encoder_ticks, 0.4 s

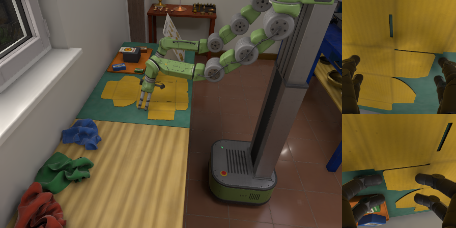R joints 2 33 0 58 32 -75 -76, 716 -181 12, 46 16 -88, -8 99 14, 48, tips 18 -32 131, 18 32 130, -18 32 130, -18 -32 131. L joints -6 37 -1 58 32 -92 -51, 688 111 28, 28 -11 -95, -7 99 -13, 126, tips 18 74 147, 18 -74 147, -18 -74 147, -18 74 147. Torso joints 743. Base. Camera 420 1299 877, 7 -78 -62, -99 -11 2
2076,2424,2046,2706,2415,1192,1178,48,18,-32,131,18,32,130,-18,32,130,-18,-32,131,1977,2473,2038,2708,2414,997,1465,126,18,74,147,18,-74,147,-18,-74,147,-18,74,147,743,0,0,2048

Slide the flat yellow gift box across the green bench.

2062,2422,2072,2696,2454,1017,1292,49,18,-33,131,18,33,130,-18,33,130,-18,-32,131,1987,2428,2062,2752,2468,911,1469,126,18,74,147,18,-74,147,-18,-74,147,-18,74,147,742,0,0,2048
